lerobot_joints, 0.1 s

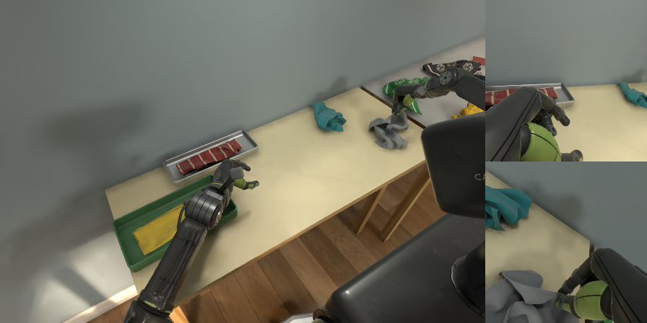R joints 64 75 -72 55 105 -42 -23, 513 -637 852, 6 2 -100, 99 -10 5, 0, tips 15 42 126, 17 55 126, 6 44 65, -10 41 57, -22 41 52. L joints 38 38 -50 113 45 -42 70, 485 1 910, -1 -79 -62, -99 9 -10, 22, tips 15 -21 124, 15 -72 125, 6 -44 74, -10 -40 66, -21 -39 60. Torso joints 375. Base. Camera 53 259 1515, 59 -32 -74, -50 -87 -2
{"right_j1.pos": 63.5, "right_j2.pos": 74.9, "right_j3.pos": -71.7, "right_j4.pos": 54.7, "right_j5.pos": 105.0, "right_j6.pos": -42.3, "right_j7.pos": -23.0, "right_grip.pos": 0, "right_thumb_x.pos": 15.1, "right_thumb_y.pos": 41.9, "right_thumb_z.pos": 125.6, "right_index_x.pos": 16.9, "right_index_y.pos": 54.9, "right_index_z.pos": 126.5, "right_middle_x.pos": 6.2, "right_middle_y.pos": 43.8, "right_middle_z.pos": 64.8, "right_ring_x.pos": -9.7, "right_ring_y.pos": 40.9, "right_ring_z.pos": 57.5, "right_little_x.pos": -21.5, "right_little_y.pos": 40.9, "right_little_z.pos": 51.9, "left_j1.pos": 38.3, "left_j2.pos": 37.7, "left_j3.pos": -49.6, "left_j4.pos": 113.4, "left_j5.pos": 45.4, "left_j6.pos": -42.0, "left_j7.pos": 69.7, "left_grip.pos": 23, "left_thumb_x.pos": 14.7, "left_thumb_y.pos": -20.9, "left_thumb_z.pos": 124.5, "left_index_x.pos": 15.5, "left_index_y.pos": -72.5, "left_index_z.pos": 125.5, "left_middle_x.pos": 6.4, "left_middle_y.pos": -43.5, "left_middle_z.pos": 74.0, "left_ring_x.pos": -9.8, "left_ring_y.pos": -40.1, "left_ring_z.pos": 66.2, "left_little_x.pos": -21.2, "left_little_y.pos": -39.0, "left_little_z.pos": 59.5, "t1.pos": 375.2, "forward.pos": 0.0, "left.pos": 0.0, "turn_left.pos": 0.0}

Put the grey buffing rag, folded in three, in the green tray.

{"right_j1.pos": 65.0, "right_j2.pos": 75.8, "right_j3.pos": -71.4, "right_j4.pos": 56.3, "right_j5.pos": 103.1, "right_j6.pos": -43.9, "right_j7.pos": -21.2, "right_grip.pos": 0, "right_thumb_x.pos": 16.5, "right_thumb_y.pos": 56.6, "right_thumb_z.pos": 120.7, "right_index_x.pos": 19.0, "right_index_y.pos": 39.1, "right_index_z.pos": 120.5, "right_middle_x.pos": 6.2, "right_middle_y.pos": 44.8, "right_middle_z.pos": 63.2, "right_ring_x.pos": -9.8, "right_ring_y.pos": 41.4, "right_ring_z.pos": 56.9, "right_little_x.pos": -21.3, "right_little_y.pos": 41.0, "right_little_z.pos": 51.4, "left_j1.pos": 38.3, "left_j2.pos": 37.8, "left_j3.pos": -49.6, "left_j4.pos": 113.4, "left_j5.pos": 45.4, "left_j6.pos": -42.0, "left_j7.pos": 69.7, "left_grip.pos": 23, "left_thumb_x.pos": 14.3, "left_thumb_y.pos": -21.4, "left_thumb_z.pos": 124.9, "left_index_x.pos": 15.4, "left_index_y.pos": -72.6, "left_index_z.pos": 125.5, "left_middle_x.pos": 6.3, "left_middle_y.pos": -43.6, "left_middle_z.pos": 73.2, "left_ring_x.pos": -9.9, "left_ring_y.pos": -40.2, "left_ring_z.pos": 66.4, "left_little_x.pos": -20.7, "left_little_y.pos": -38.7, "left_little_z.pos": 59.5, "t1.pos": 375.2, "forward.pos": 0.0, "left.pos": -0.2, "turn_left.pos": 0.0}
